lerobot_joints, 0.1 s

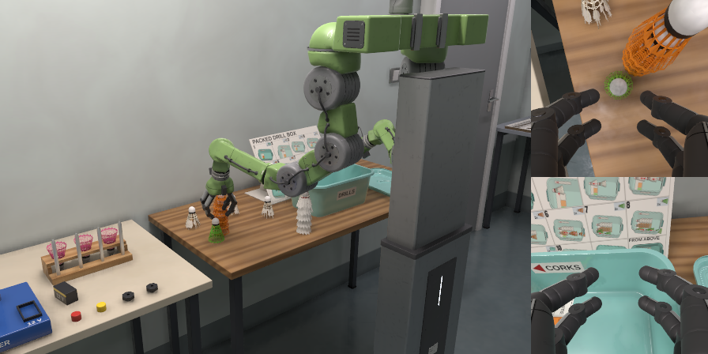R joints 37 -20 52 68 57 -71 67, 574 -410 191, 80 5 -60, 0 -100 -7, 42, tips 18 -29 147, 18 29 147, -18 29 146, -18 -29 147. L joints 11 -10 50 63 153 106 -149, 551 261 124, 27 -7 -96, -25 -97 0, 42, tips 18 29 147, 18 -29 147, -18 -28 146, -18 28 146. Torso joints 822. Base. Camera -798 1124 791, 74 -59 -32, -63 -78 -1
{"right_j1.pos": 37.5, "right_j2.pos": -20.1, "right_j3.pos": 51.7, "right_j4.pos": 68.2, "right_j5.pos": 56.8, "right_j6.pos": -70.6, "right_j7.pos": 66.7, "right_grip.pos": 33, "right_thumb_x.pos": 18.3, "right_thumb_y.pos": -28.9, "right_thumb_z.pos": 146.6, "right_index_x.pos": 18.4, "right_index_y.pos": 28.8, "right_index_z.pos": 147.1, "right_middle_x.pos": -18.4, "right_middle_y.pos": 28.8, "right_middle_z.pos": 146.4, "right_ring_x.pos": -18.4, "right_ring_y.pos": -28.6, "right_ring_z.pos": 146.7, "left_j1.pos": 11.4, "left_j2.pos": -10.2, "left_j3.pos": 49.9, "left_j4.pos": 62.7, "left_j5.pos": 153.2, "left_j6.pos": 106.3, "left_j7.pos": -148.8, "left_grip.pos": 33, "left_thumb_x.pos": 18.0, "left_thumb_y.pos": 29.0, "left_thumb_z.pos": 147.0, "left_index_x.pos": 18.4, "left_index_y.pos": -29.0, "left_index_z.pos": 146.9, "left_middle_x.pos": -18.4, "left_middle_y.pos": -28.2, "left_middle_z.pos": 146.3, "left_ring_x.pos": -18.4, "left_ring_y.pos": 28.3, "left_ring_z.pos": 146.4, "t1.pos": 822.0, "forward.pos": 0.0, "left.pos": 0.0, "turn_left.pos": 0.0}

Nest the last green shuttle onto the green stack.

{"right_j1.pos": 37.5, "right_j2.pos": -20.1, "right_j3.pos": 51.7, "right_j4.pos": 68.2, "right_j5.pos": 56.7, "right_j6.pos": -70.6, "right_j7.pos": 66.7, "right_grip.pos": 33, "right_thumb_x.pos": 18.3, "right_thumb_y.pos": -29.2, "right_thumb_z.pos": 146.5, "right_index_x.pos": 18.4, "right_index_y.pos": 28.7, "right_index_z.pos": 147.1, "right_middle_x.pos": -18.4, "right_middle_y.pos": 28.2, "right_middle_z.pos": 146.2, "right_ring_x.pos": -18.4, "right_ring_y.pos": -28.4, "right_ring_z.pos": 146.7, "left_j1.pos": 11.3, "left_j2.pos": -7.5, "left_j3.pos": 44.7, "left_j4.pos": 60.0, "left_j5.pos": 156.4, "left_j6.pos": 99.4, "left_j7.pos": -146.2, "left_grip.pos": 34, "left_thumb_x.pos": 18.0, "left_thumb_y.pos": 29.3, "left_thumb_z.pos": 147.0, "left_index_x.pos": 18.4, "left_index_y.pos": -29.9, "left_index_z.pos": 146.8, "left_middle_x.pos": -18.4, "left_middle_y.pos": -28.4, "left_middle_z.pos": 146.1, "left_ring_x.pos": -18.4, "left_ring_y.pos": 28.1, "left_ring_z.pos": 146.6, "t1.pos": 822.0, "forward.pos": 0.0, "left.pos": 0.0, "turn_left.pos": 0.0}
